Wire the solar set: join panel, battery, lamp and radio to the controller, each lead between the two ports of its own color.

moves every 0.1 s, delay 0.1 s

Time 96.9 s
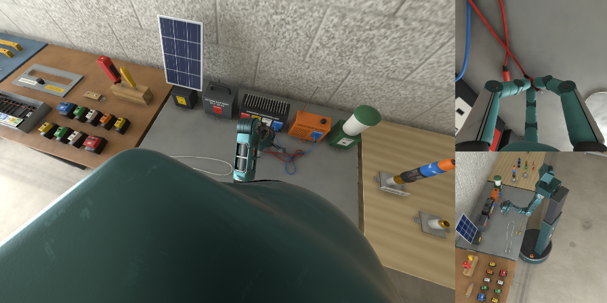C564 R533671337500600509406503465007t500490648i511507650m490506650e511642266 E541564

R468495505511503500500
R467495505510503499500
R467496505510503499500
R467496506509503500500
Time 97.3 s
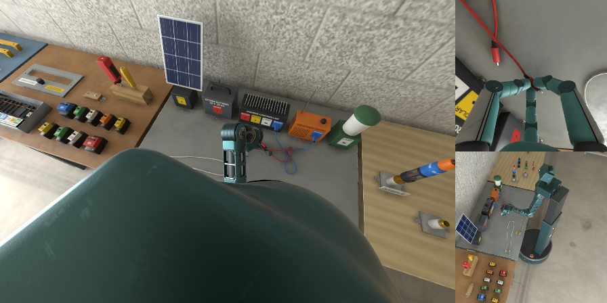C564 R520669339502597523405509471007t500490648i511507650m490506650e508643261 E541564

R466496506508502500500
R466497506508502500500
R467497507507502500500
R468498506506502500500
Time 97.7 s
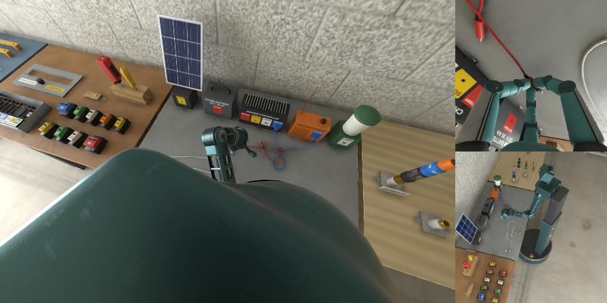C564 R505667343504593536404513476007t500490648i511507650m490506650e504643260 E541564

R469498506506502500500
R472499506505501500500
R476499505503501500500
R481499504502501500500
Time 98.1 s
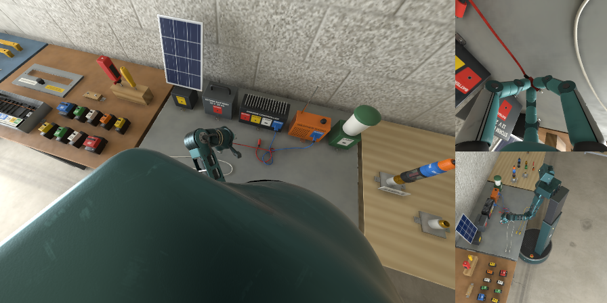C564 R494667345505591542404515479007t500490648i511507650m490506650e501643263 E541564

R485499503502501500500
R492500502
hold
hold
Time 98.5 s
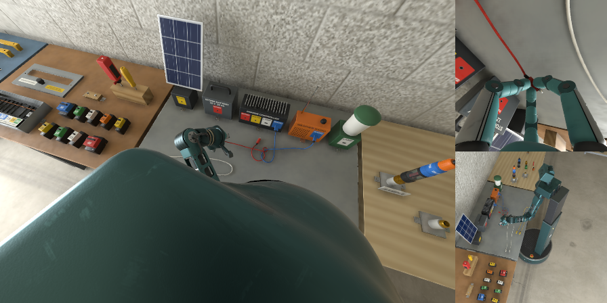C564 R489667346506590544403516480007t500490648i511507650m490506650e499642264 E541564

hold
hold
R496498501501500500500
R492496501502499500500
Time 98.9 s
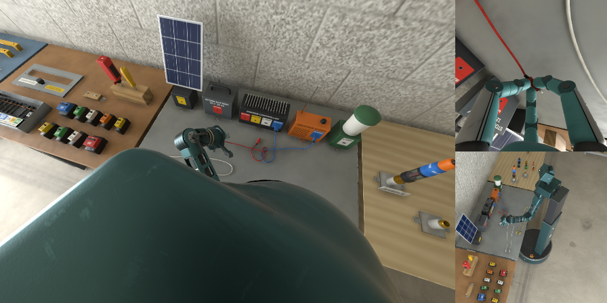C564 R488666346506589545403516480007t500490648i511507650m490506650e499642264 E541564

R487493502503499500500
R485492503504499501500
R482490504505498501500
R480489503506498501500
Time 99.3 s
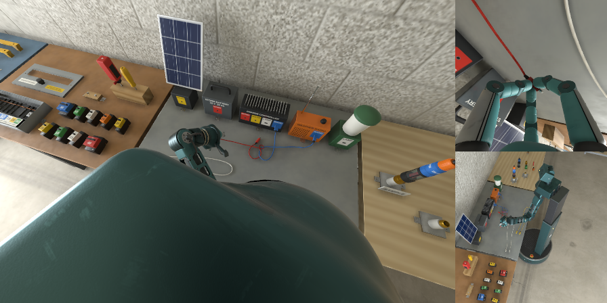C564 R483663347504587549403516479005t500493647i511507650m490506650e497642264 E541564

R479489503506497501500
R479489504505497502500
R479489504505497502500
R479488504505498501500
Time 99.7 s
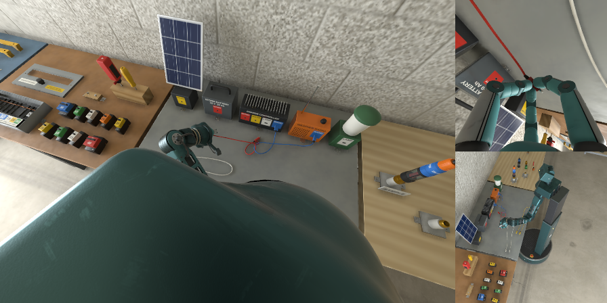C564 R474659349501583556404516477004t500493646i511507650m490506650e494641265 E541564

R480489504505498501500
R481489504505497501500
R482491503504497501500
R485491503503498501500
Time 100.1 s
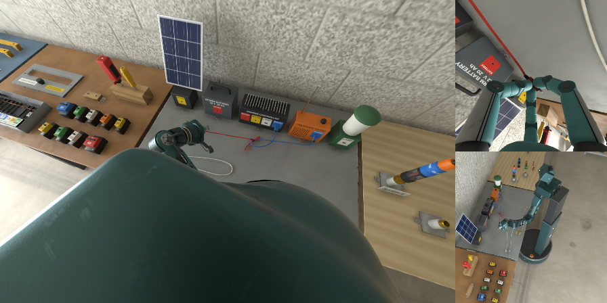C564 R466654351498579561405517475004t500493646i511507650m490506650e490640266 E541564

R488493502503498501500
R491495502
hold
R498499500
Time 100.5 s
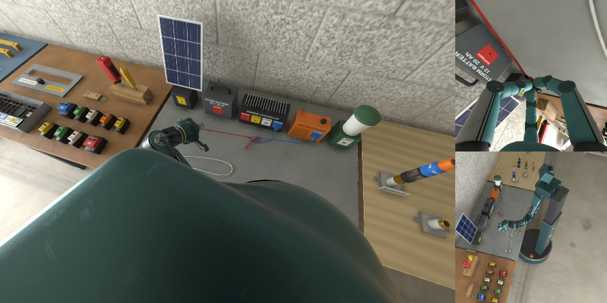C564 R463652352496577563405517474004t500493646i511507650m490506650e488639267 E541564

hold
hold
hold
hold
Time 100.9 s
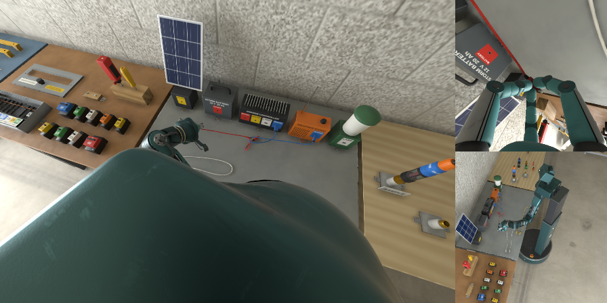C564 R462652351496577563405517474004t500493646i511507650m490506650e488639267 E541564

hold
hold
hold
hold
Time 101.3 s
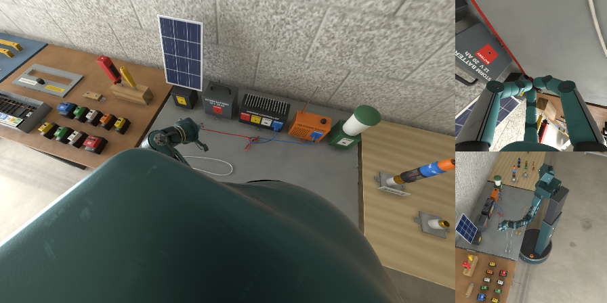C564 R462652351496577563405517474004t500493646i511507650m490506650e488639267 E541564

R503504500499501501500
R507509499496503501500
R511514498494505501500
R513517498492507501500
R515522498491508501500
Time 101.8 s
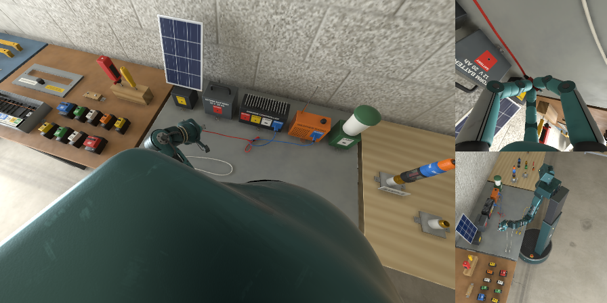C564 R466656351498581559404514478004t500493646i511506650m490506650e489639268 E541564

R516524498491508501500
R515524498491508502500
R514523498492507502500
R511520499494506501500
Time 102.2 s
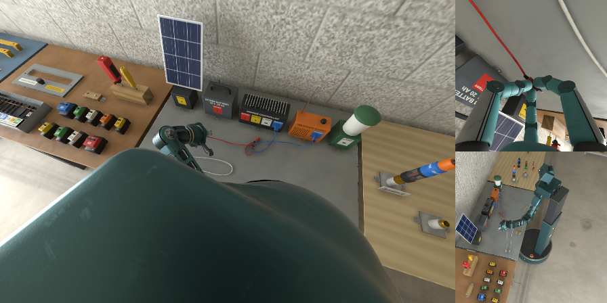C564 R472667350502588547401509488004t500493646i511506650m490506650e491639270 E541564

R508518499496504500500
R504513500498502500500
R502510499499501500500t500499501
R501505499499501500500t500496502i494497496m505497496
